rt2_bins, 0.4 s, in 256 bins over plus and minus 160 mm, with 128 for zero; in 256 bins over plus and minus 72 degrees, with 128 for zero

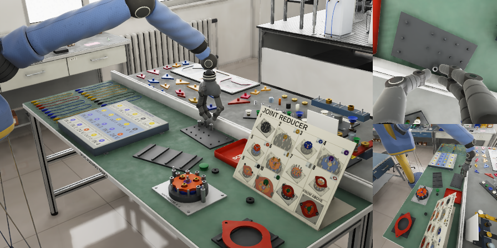R 656 -875 83, -1 0 -100, 34 94 -1, 16, tips 0 -20 176, 15 18 178, -15 18 178. Base. Camera -1156 -1422 905, 85 32 -41, 32 -94 -6

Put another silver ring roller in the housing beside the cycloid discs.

0 128 128 120 128 128 128 228 128 128 128 128 128 128 128 128 128 128 128 128
